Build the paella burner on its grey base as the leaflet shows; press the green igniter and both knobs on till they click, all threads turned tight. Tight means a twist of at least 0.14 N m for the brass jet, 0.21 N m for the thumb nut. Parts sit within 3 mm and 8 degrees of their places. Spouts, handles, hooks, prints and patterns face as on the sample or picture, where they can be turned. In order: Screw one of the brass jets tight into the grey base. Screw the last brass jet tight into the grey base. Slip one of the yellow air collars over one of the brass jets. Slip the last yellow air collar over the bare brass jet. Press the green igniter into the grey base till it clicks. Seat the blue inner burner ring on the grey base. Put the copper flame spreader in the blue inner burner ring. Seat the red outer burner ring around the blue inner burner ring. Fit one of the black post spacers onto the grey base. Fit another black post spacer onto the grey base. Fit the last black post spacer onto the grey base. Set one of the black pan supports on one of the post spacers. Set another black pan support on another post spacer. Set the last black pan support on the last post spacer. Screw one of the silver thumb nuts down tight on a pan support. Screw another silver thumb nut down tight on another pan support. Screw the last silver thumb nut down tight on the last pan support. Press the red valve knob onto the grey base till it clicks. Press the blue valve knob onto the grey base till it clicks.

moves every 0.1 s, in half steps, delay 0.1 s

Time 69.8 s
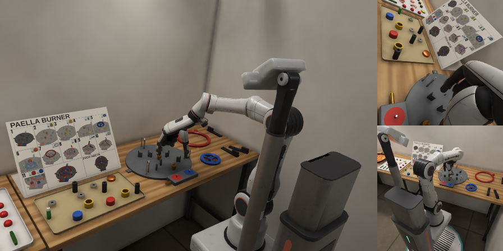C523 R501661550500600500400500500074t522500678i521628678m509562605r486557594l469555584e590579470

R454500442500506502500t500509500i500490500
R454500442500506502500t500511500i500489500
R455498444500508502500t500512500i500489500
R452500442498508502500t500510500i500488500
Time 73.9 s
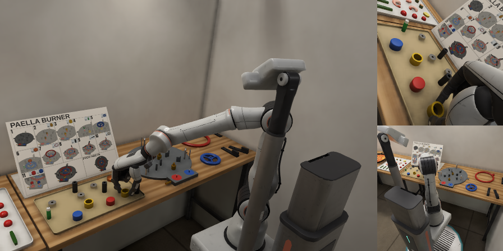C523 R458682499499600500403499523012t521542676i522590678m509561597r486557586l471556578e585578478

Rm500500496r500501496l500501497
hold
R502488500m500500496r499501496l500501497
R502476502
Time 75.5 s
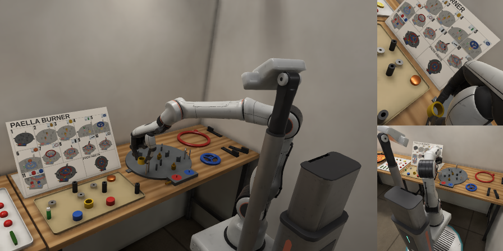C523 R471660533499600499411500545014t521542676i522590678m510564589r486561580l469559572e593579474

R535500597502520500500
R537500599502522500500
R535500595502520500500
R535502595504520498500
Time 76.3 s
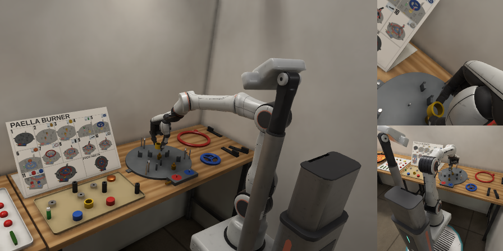C523 R485661573499600499427500569014t521542676i522590678m510564589r486561580l469559572e584578479

R508538519
R502526504
R502514498
hold
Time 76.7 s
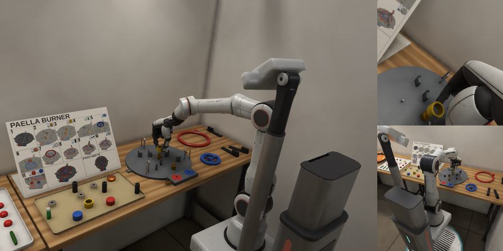C523 R487669576499600500429499571014t521542676i522590678m510564589r486561580l469559572e581578482

hold
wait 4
R502498498
hold
hold
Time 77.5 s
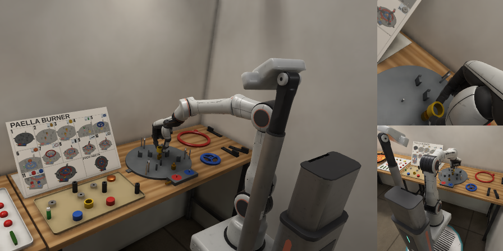C523 R487668576499600501429499571014t521542676i522590678m510564589r486561580l469559572e581578482

hold
R500508500
R500518500498500498500
R502524500
R502522500
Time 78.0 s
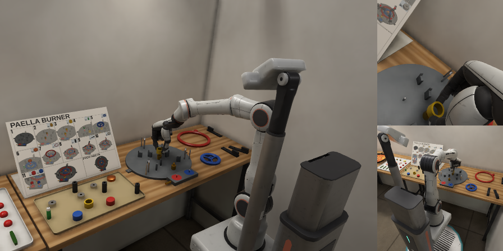C523 R486671576500600500429500571014t521542676i522590678m510564589r486561580l469559572e581578483

R502518500
R502512500t503522494i503480494
R502506500
hold
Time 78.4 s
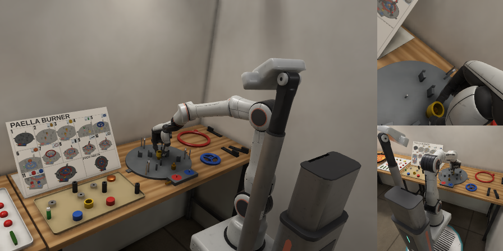C523 R487675576500600500429500571014t521542676i522590678m510564589r486561580l469559572e580579484

hold
hold
R500506498
R500512498
R502518500
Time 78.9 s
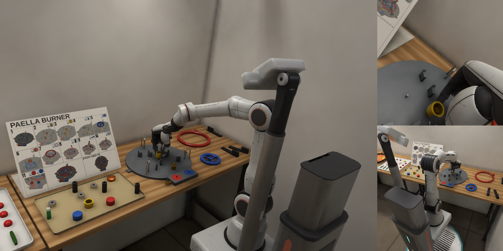C523 R486676576500600500429500571014t521542676i521590678m510564589r486561580l469559572e580579484

R502518500
R502516500
R502510500
hold
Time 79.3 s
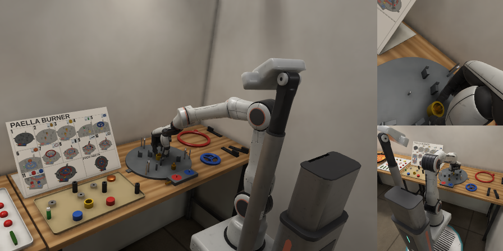C523 R487680576500600500429500571014t521542676i521590678m510564589r486561580l469559572e579579485

hold
Rt502516496i502484496
R502498500t501506499i501495499
Rt500499500i500501500
Rt500499500i500501500
Rt500498500i500502500
Rt500498500i500502500
Rt500495500i500505500m500499502r500499502l500499502
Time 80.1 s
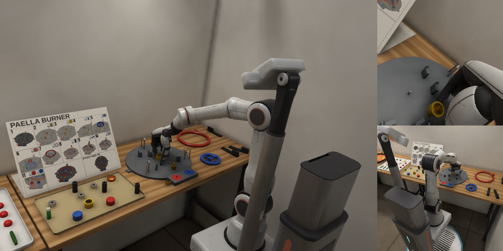C523 R487680576500600500429500571018t521539676i521593678m510564589r486561580l469559572e579579485

Rt500494500i500505500m500500503r500500505
Ri500504500m500497511r500498505l501497507
Rt500498500m499498512r500497509l501499504
Ri500501500m499499511l501498507
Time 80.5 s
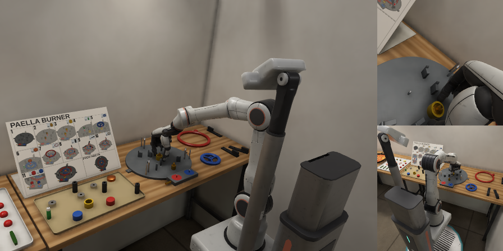C523 R487680576500600500429500571025t521534676i521598678m510562596r486559585l469557577e579579485

Rr500499507l501499506
Rm500500503r500500503
Rm500500502r500500503
Rl500500501
hold
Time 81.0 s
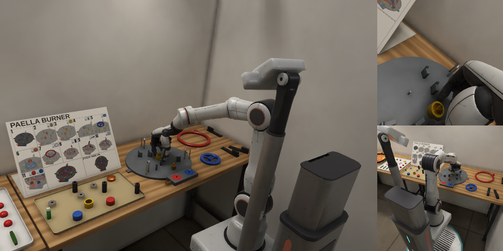C523 R487680576500600500429500571026t521534676i522600678m509561605r486557593l470556584e579579485

R500492500
R500480500
R500460498
R499440494t500499500
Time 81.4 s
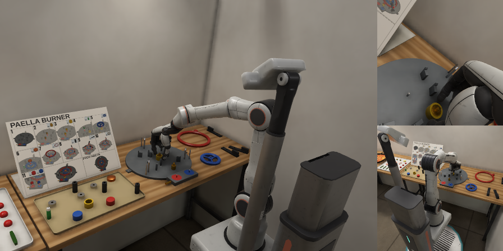C523 R486677576500600500429500571026t521534676i522600678m509561605r486557594l470556584e579579484

R492430479500496500500t500498500i500501500
R478430460500492500500
R464450439500490498500
R455474422500486498500
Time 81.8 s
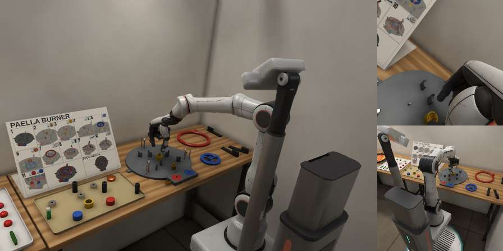C523 R482662568500600501426500567028t521532676i522601678m509561605r486557594l470556584e583578479

R447492408498484500500
R449498408498484502500
R447500406498484502500
R447500408498484500500
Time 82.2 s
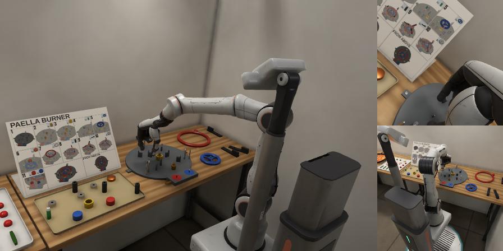C523 R472661551500600501420500559028t521532676i522601678m509561605r486557594l470556584e585578478

R447500406498484500500
R449500408498484502500
R447500406498482502500
R447500408498484502500
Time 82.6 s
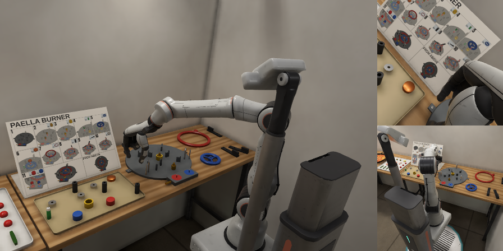C523 R460661531500600501413500549028t521532676i522601678m509561605r486557594l470556584e585578478

R447500408498484502500
R447498408496484502500
R447500408496482500500
R447500408498484502500
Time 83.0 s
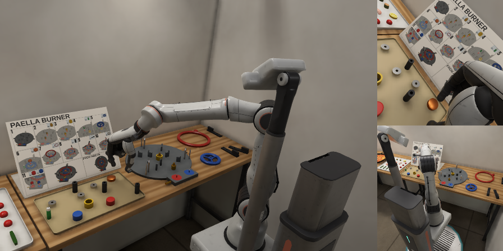C523 R446661509501600501407500537028t521532676i522601678m509561605r486557594l470556584e578578479

R447500406498484502500
R447498406498484502500
R448500410498484502500
R450504412498484502500
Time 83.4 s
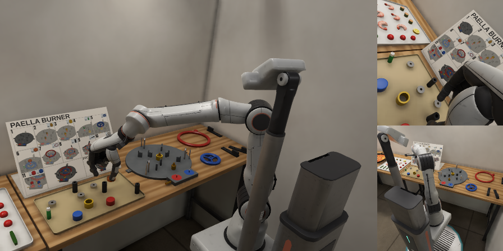C523 R434661488500600502403500526028t521532676i522601678m509561605r486557594l470556584e570580479

R460520431496486502500
R472542452496490502500
R486548475
R497536492
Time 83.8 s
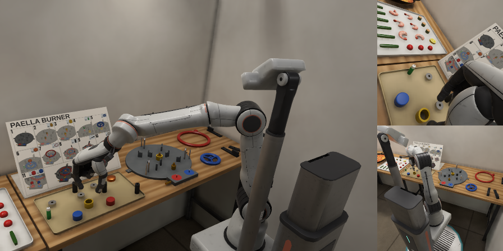C523 R428668478500600501402500518028t521532676i522601678m509561605r486557594l470556584e563581477

R502520500
R502506502
hold
R502500502
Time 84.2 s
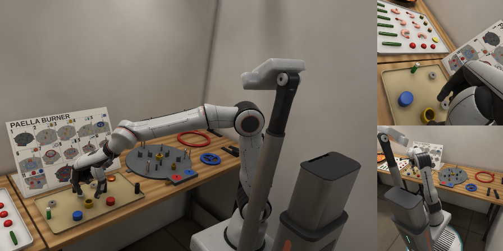C523 R427671477499600500402499519028t521532676i522601678m509561605r486557594l470556584e562581477

hold
R502506502
R500514502
R500528502
